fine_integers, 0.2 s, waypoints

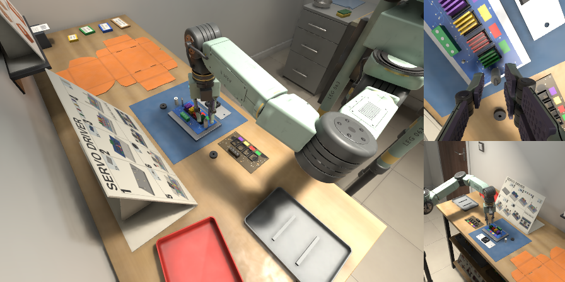R 589 -307 76, 0 0 -100, -89 47 0, 26. Base. Camera 870 101 564, -38 -50 -78, -80 60 1
58927,-30691,7574,-16222,26861,18,2623,0,0,0

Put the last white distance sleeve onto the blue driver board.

59023,-33504,9961,-17468,26068,-2,2624,0,-2,-1
